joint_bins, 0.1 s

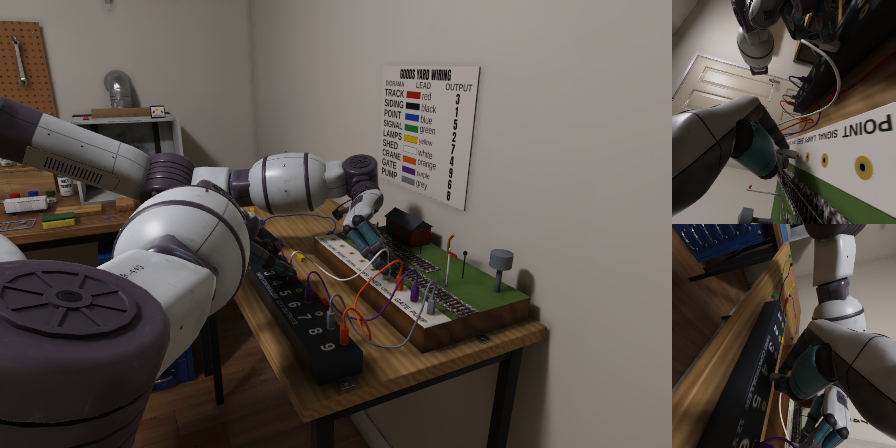R joints 91 53 -85 127 21 -42 1, 678 -60 70, 72 -7 -69, 16 98 7, 0, tips 23 44 153, 24 69 155, 9 56 78. L joints 87 5 -43 48 107 -84 -126, 849 -153 80, 21 -71 -68, 77 55 -33, 0, tips 15 -46 151, 25 -69 155, 9 -56 79. Torso joints 431. Base. Camera 417 -832 445, 41 85 -33, 90 -43 1

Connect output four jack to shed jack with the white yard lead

127 128 128 127 127 129 128 0 127 125 130 127 131 130 128 128 128 128 127 128 126 128 128 126 0 128 128 128 128 128 128 128 128 128 128 128 128 128
